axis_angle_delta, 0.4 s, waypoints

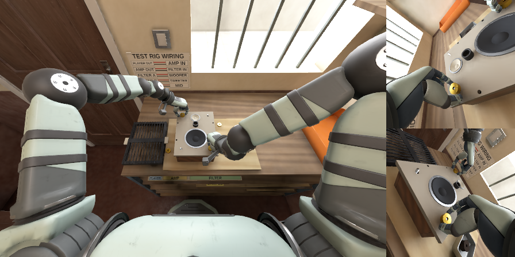R 381 -77 125, 0 1 -100, 96 28 0, 14, tips 12 21 105, 14 58 105, 5 38 52, -8 36 47. L 575 60 123, 0 0 -100, -35 94 1, 15, tips 13 -21 104, 12 -60 105, 6 -37 53, -8 -36 47. Base. Head 0 55. Camera 127 1 636, 57 0 -82, 0 -100 0

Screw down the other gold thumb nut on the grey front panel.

right position: 0.1 -0.2 0.0; rotation: 0.00 -0.02 1.00 34.4; gripper: 1.3; thumb: 0.0 0.0 -0.1; index: 0.0 -0.2 0.0; middle: 0.0 0.0 0.0; ring: 0.0 0.0 0.0
left position: 0.1 -0.2 0.0; rotation: 0.02 -0.01 1.00 34.4; gripper: 1.5; thumb: 0.0 0.0 0.0; index: 0.0 0.0 0.0; middle: 0.0 0.0 0.4; ring: 0.0 0.1 0.4
base: 0.0 0.0 0.0
